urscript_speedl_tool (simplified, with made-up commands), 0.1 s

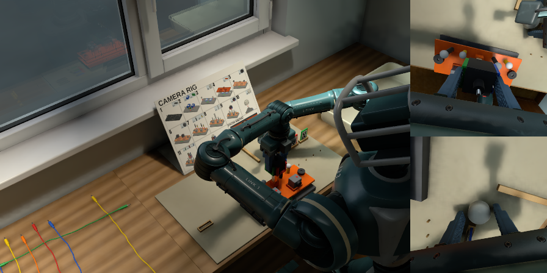R 198 1161 1213, 0 100 0, -92 0 38, 53. L 181 1022 1034, 0 100 0, 79 0 61, 58. Base. Camera 1188, -3 65 76, 100 5 0

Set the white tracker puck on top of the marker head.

right: speedl(in_tool([0.002, 0.002, 0.006, 0.00, 0.00, 0.00]), a=5)
right: rq_move(185)
left: speedl(in_tool([0.000, 0.000, 0.000, 0.00, 0.00, 0.00]), a=5)
left: rq_move(121)
set_base([0.000, 0.000, 0.00])
